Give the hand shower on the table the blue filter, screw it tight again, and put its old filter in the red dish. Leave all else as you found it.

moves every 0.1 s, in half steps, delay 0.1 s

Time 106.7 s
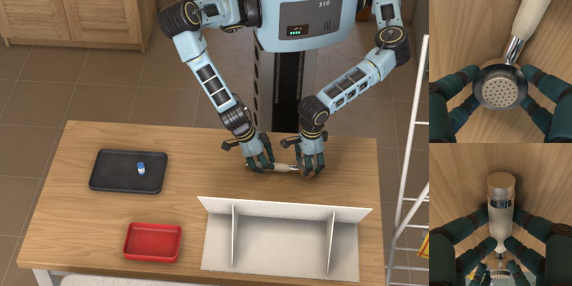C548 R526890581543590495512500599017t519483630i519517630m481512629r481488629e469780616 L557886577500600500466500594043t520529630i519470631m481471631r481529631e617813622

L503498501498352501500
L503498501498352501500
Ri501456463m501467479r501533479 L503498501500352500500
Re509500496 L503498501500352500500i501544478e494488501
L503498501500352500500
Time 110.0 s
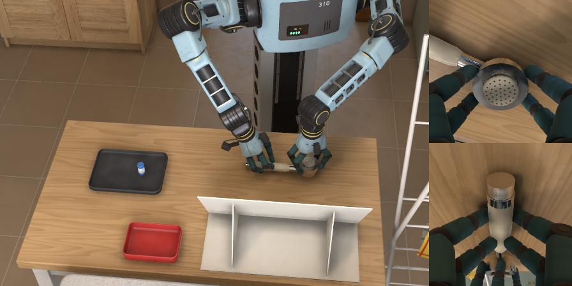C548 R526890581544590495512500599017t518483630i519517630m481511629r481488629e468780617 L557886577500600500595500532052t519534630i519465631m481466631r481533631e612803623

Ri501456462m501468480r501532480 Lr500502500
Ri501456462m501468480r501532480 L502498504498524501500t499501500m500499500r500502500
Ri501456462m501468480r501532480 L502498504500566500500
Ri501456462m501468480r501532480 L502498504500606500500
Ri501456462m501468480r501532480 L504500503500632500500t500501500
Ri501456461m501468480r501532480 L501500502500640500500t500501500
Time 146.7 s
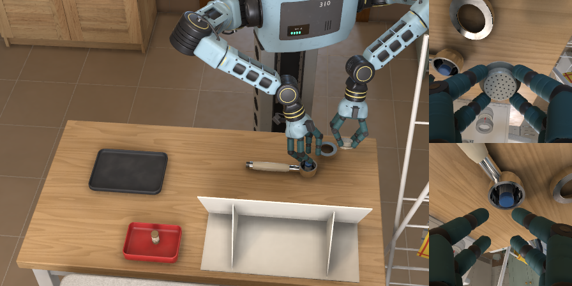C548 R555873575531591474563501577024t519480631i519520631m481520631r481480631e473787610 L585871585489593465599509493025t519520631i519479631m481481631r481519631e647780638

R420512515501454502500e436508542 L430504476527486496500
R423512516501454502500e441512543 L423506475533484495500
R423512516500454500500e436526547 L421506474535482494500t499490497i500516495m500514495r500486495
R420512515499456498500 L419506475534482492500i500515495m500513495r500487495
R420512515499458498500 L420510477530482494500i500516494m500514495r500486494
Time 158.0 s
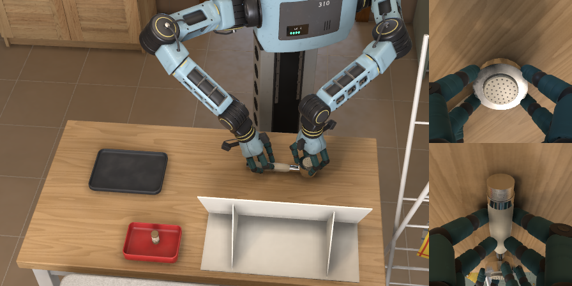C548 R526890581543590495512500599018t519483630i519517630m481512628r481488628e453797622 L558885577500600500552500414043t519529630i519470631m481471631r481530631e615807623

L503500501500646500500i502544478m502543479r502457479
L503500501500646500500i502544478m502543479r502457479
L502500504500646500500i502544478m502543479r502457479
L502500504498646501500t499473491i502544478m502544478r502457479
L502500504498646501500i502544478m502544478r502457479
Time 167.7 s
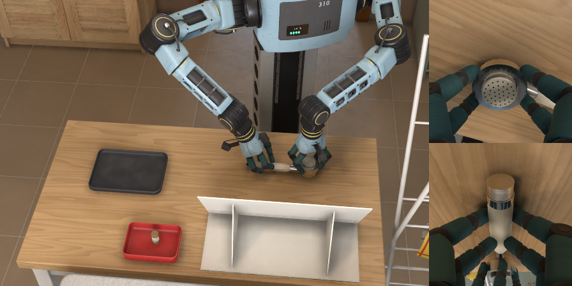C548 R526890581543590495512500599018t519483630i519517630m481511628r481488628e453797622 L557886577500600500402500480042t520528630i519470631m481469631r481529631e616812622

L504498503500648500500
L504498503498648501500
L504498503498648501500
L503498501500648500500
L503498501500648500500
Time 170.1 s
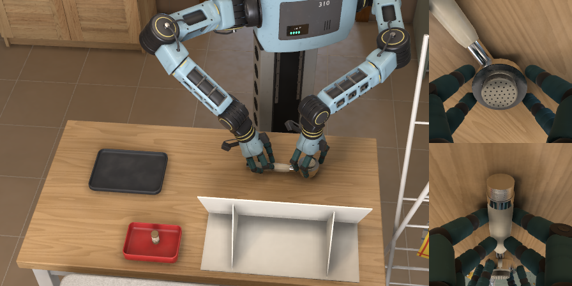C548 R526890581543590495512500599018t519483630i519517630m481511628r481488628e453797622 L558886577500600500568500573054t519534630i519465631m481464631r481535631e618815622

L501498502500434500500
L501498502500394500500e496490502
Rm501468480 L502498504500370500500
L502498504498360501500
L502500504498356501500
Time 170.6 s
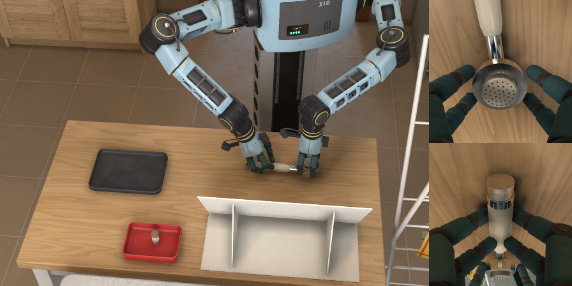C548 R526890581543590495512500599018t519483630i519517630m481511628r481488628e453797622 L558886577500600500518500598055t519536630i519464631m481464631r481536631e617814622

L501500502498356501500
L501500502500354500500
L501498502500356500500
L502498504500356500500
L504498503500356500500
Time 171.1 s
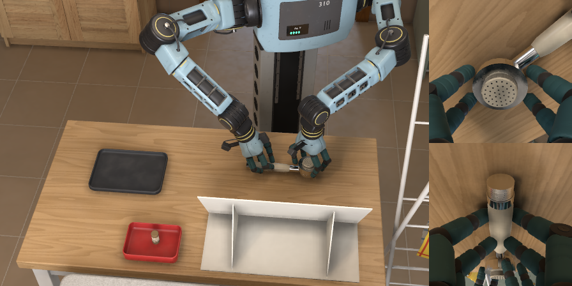C548 R526890581543590495512500599018t519483630i519517630m481511629r481488628e453797622 L558886577500600500426500568055t519536630i519464631m481464631r481536631e617813622

R499500503500500504500 L504498503500354500500
L501498502500378500500
L501498502498422501500
hold
hold
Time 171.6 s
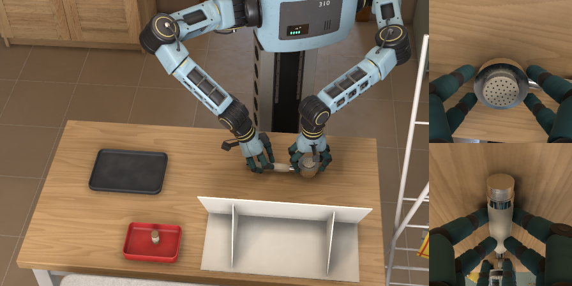C548 R526890581543590495512500599018t519483630i519517630m481511629r481488628e453797622 L558886577500600500400500492055t519536630i519464631m481464631r481536631e617812622

hold
hold
Lt499495500i500505500m500506500r500495500
Lm500510500
Lm500505500
Lt500501500i500505500m500505500r500501500
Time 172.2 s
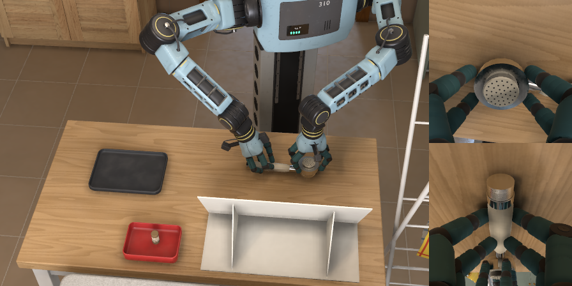C548 R526890581543590495512500599018t519483630i519517630m481511629r481488628e453797622 L558886577500600500401500490050t518533630i519467631m481468631r481533631e617812622

Li500505500m500499500r500501500
Lt500488498i500518496m500519495r500481496
Lt500474493i500535487m500536486r500461486
R501500502 Lt500465486i500547475m500548474r500450474
L502498504500506500500
L502498504500536500500t500468488m500547474r500453475
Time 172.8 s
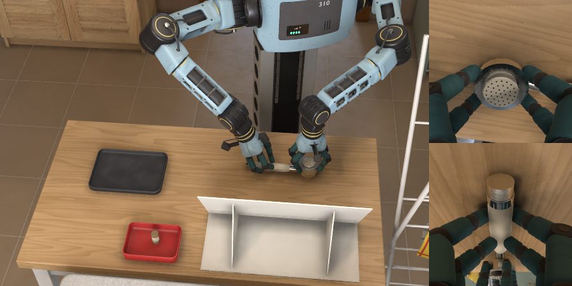C548 R526890581543590495512500599018t519483630i519517630m481511629r481488628e453797622 L558886577500600500400500490043t519530630i519471631m481471631r481530631e617812622

L502498504500572500500i500547474
L502498504500600500500
L502498504500614500500
L502498504500618500500
L502498504500618500500
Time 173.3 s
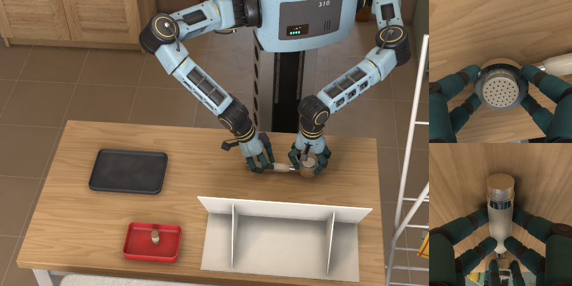C548 R526890581543590495512500599018t519483630i519517630m481511629r481488628e453797622 L558886577500600500410500543043t520530630i519471631m481472631r481530631e617813622

L502498504500618500500
L502498504501614502500
L502498504501596502500
L502498504501574502500
Ri501456462m501468480r501534478 L502498504500556500500
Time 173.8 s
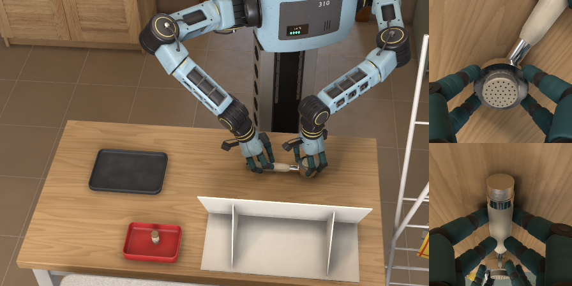C548 R526890581543590495512500599018t519483630i519517630m481511629r481488628e453797622 L558886577500600500465500594043t520529630i519471631m481472631r481530631e617814622

L502498504500548500500
L502498504500544500500
L502498504500542500500
L502498504500534500500
L502498504500526500500
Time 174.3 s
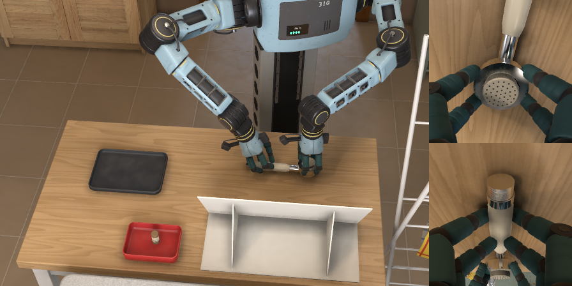C548 R526890581543590495512500599018t519483630i519517630m481511629r481488628e453797622 L558886577500600500497500600043t520529630i519471631m481472631r481530631e617814622

L502498504500520500500
R501498502500500500500 L501498502500496500500
L502498504500492500500
hold
Lt497469488i501547474m501545474r501454475
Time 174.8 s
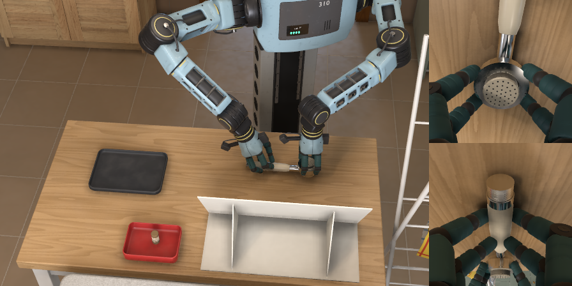C548 R526890581544589495512500599017t519483630i519517630m481511629r481488629e452798623 L558886577500600499501501600043t521530630i519471631m481473631r481530631e617814622

Li501547474m501545474r501454475
Rt500521490i501465477m501476488r501525486 Lt498477493i501536485m501535485r501465486
Rt500506498i500488495m500493497r500508497 Lt500493499i500511498m500511498r500489498
Rt500499500i500501500m500501500r500499500e508488494 Lt501501500i500499500m500499500r500501500
Rt500497500i500503500m500504500r500496500 Lt501503500i500497500m500497500r500503500
Rt500495500i500505500m500507501r500493501 Lt500505500i500495500m500494500r500505500
Rt500490500i500509500m500515501r500485501 Lt499509501i500492500m500490500r500508500
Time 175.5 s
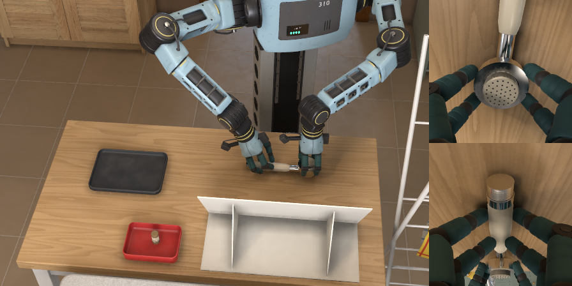C548 R526890581544590495512500599024t519480630i519520631m481513629r481486629e453797622 L558886577500600499501501600049t521532630i519468631m481469631r481532631e618814622

Rt500491501m500514502r500487502 Lt498508501i500492500m500490500r500508500
Rt500495501m500510502 Lt498503501i500496500m500494500r500505500
Rt500499501 Lm500498500r500501500
Lt499499500
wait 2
R502496504e505490497 L501496502
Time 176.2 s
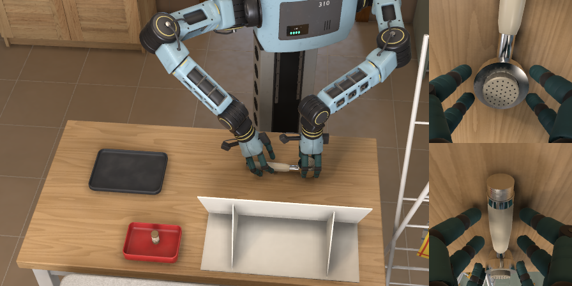C548 R526890581543590495512500599040t519472631i519528631m481528631r481473631e453796622 L558886577500600500501500600062t519539631i519461631m481460631r481539631e618814622

R502486504 L501484502
R502474504 L502470504
R501456502 L507448505496500502500
R500440504 L512432510491500504500
R492422511 L523426515478500511500
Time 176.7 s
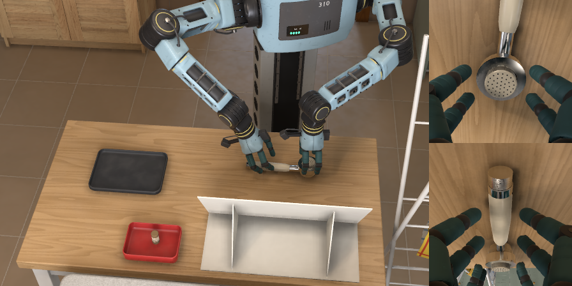C548 R526886581543590495512500599040t519472631i519528631m481528631r481473631e453794623 L558881577500600499501501600062t519539631i519461631m481460631r481539631e619812622

R483410520 L535430525470500517500
R467410536 L544438532463500520500
R456418551e426580599 L550446538462500523500
R451432555 L550452538464500522500
R459446552e456698584 L544458536469500518500
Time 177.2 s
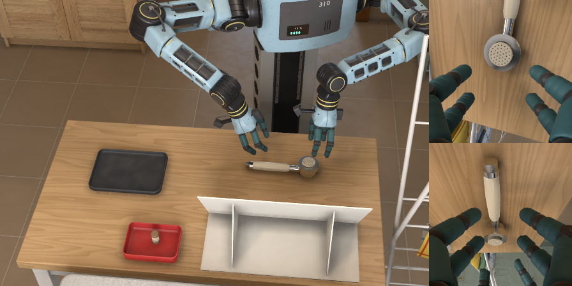C548 R520869586544590494513500599040t519472631i519528631m481528631r481472631e443796637 L565868581488596476499524597062t519539631i519461631m481460631r481539631e638803626

R469462542e487672555 L539466530476500514500
R477474531e503616534 L531474523485500510500
R486486520 L522484514492500506500
hold
hold
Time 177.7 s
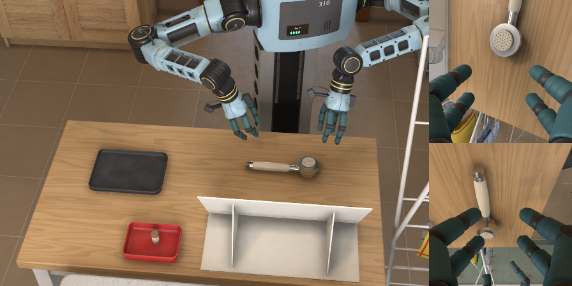C548 R515862593544590495512500599040t519472631i519528631m481528631r481472631e438827649 L572862585480591463496537593062t519539631i519461631m481460631r481539631e653799633

L502498504
R499498503
hold
hold
hold
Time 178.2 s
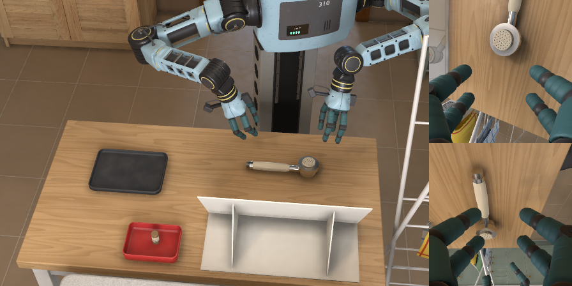C548 R514862593543590495512500599040t519472631i519528631m481528631r481472631e438828650 L572862586480591463496537593062t519539631i519461631m481460631r481539631e653799633

hold
hold
hold
hold
hold
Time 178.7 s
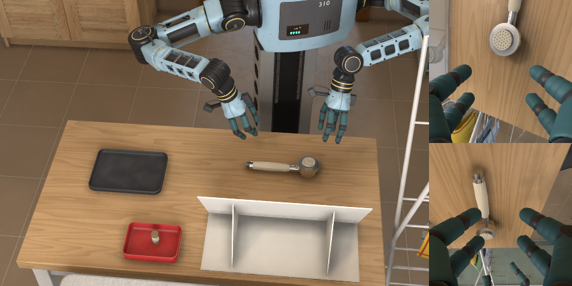C548 R514862593543590495512500599040t519472631i519528631m481528631r481472631e438828650 L572862586480591463496537593062t519539631i519461631m481460631r481539631e653799633

done
